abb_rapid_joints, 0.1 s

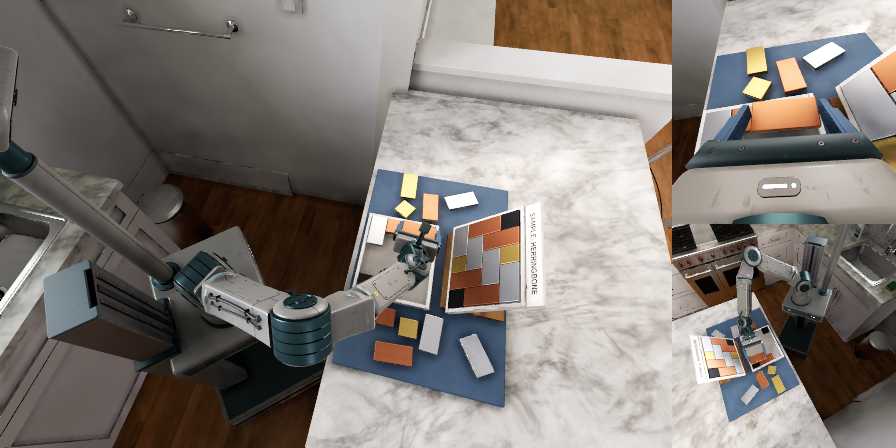R joints -116 -53 -127 106 -136 -22 -116, 645 -89 77, 61 58 -54, 68 -73 0, 98. Torso joints 559. Base. Camera 242 -425 988, 19 45 -87, 89 -46 -4
MoveAbsJ [-116.2,-53.4,-127.2,106.5,-135.9,-21.7,-115.5], vmax, fine, tool0;
g_MoveTo 98.4;
Set_torso [559.3];
Set_base [0.0,0.0,0.0];

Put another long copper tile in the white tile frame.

MoveAbsJ [-115.7,-53.8,-131.3,103.7,-140.8,-30.7,-115.8], vmax, fine, tool0;
g_MoveTo 87.3;
